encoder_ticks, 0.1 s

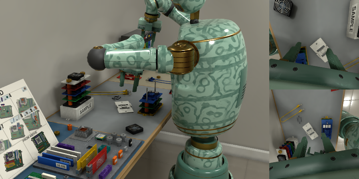R joints 122 38 -77 129 159 -129 40, 347 -141 331, 15 -6 -99, -97 -19 -14, 41. L joints 97 18 -90 120 122 -120 35, 375 39 153, 13 9 -99, 94 -32 9, 73. Torso joints 291. Base. Camera -230 1453 698, 35 -87 -34, -93 -38 1
3438,2479,1172,3517,3859,578,2504,41,3149,2249,1025,3419,3439,686,2441,73,291,0,0,2048

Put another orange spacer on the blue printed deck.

3427,2545,1135,3483,3825,544,2369,41,3118,2170,1020,3330,3380,630,2312,67,292,0,0,2048
